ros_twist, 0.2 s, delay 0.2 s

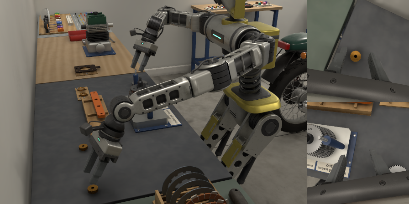R 405 -190 142, 46 21 -86, 40 -92 -1, 52. L 683 443 63, 49 10 -87, 20 -98 0, 48. Base. Camera 710 1248 648, -23 -88 -42, -97 26 -1

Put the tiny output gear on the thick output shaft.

right_twist: {linear: {x: -0.060, y: -0.188, z: -0.095}, angular: {x: 0.01, y: 0.00, z: 0.32}}
right_gripper: {position: 0.052}
left_twist: {linear: {x: 0.000, y: 0.000, z: 0.000}, angular: {x: 0.00, y: 0.00, z: 0.00}}
left_gripper: {position: 0.048}
cmd_vel: {linear: {x: 0.000, y: 0.000}, angular: {z: 0.00}}
